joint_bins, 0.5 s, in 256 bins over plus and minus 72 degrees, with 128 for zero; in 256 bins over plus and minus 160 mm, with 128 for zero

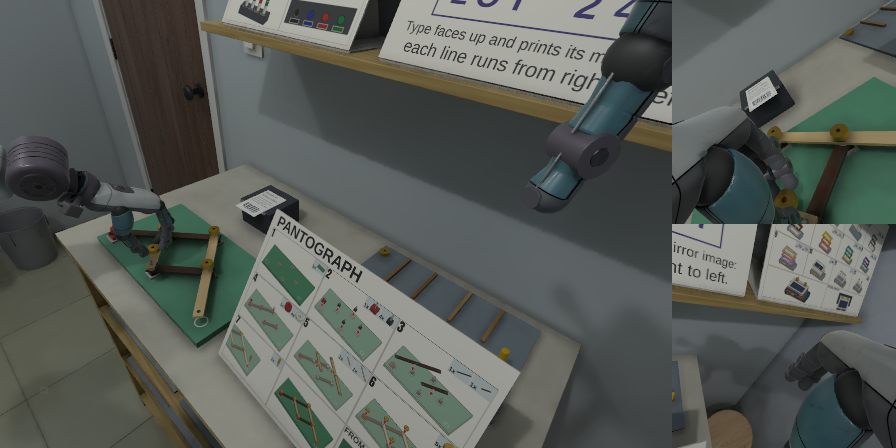R joints 149 38 -81 117 -92 115 -78, 590 -99 522, 0 -1 -100, 87 -50 0, 119, tips 21 -14 152, 30 130 154, 6 130 155. L joints 134 130 -114 135 59 -53 27, 370 584 92, 4 -1 -100, -97 -25 -3, 17, tips 22 -39 153, 34 -76 154, 9 -77 154. Torso joints 435. Base. Camera 334 -136 609, 48 66 -58, 83 -56 6

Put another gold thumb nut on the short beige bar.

128 128 128 128 128 128 128 255 128 128 128 128 128 128 128 128 128 128 133 128 130 125 126 132 4 128 128 128 128 128 128 128 128 128 128 128 128 128
